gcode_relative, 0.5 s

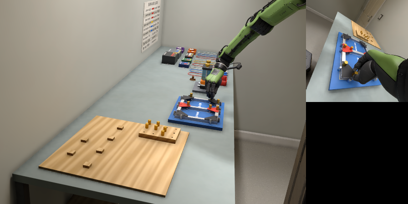R -51 -591 57, 5 -1 -100, 100 5 5, 5, tips 15 36 124, 24 57 125, 6 56 126, -10 43 56. Base. Camera 1280 227 592, -69 -63 -36, -70 72 7

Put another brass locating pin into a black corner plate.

G91 G1 X0.0 Y0.0 Z0.0 A0.0 B0.0 C0.0 S14.3
M100 (thumb) -0.6 -8.6 1.4
M100 (index) 0.8 7.5 1.3
M100 (middle) 0.5 7.6 0.9
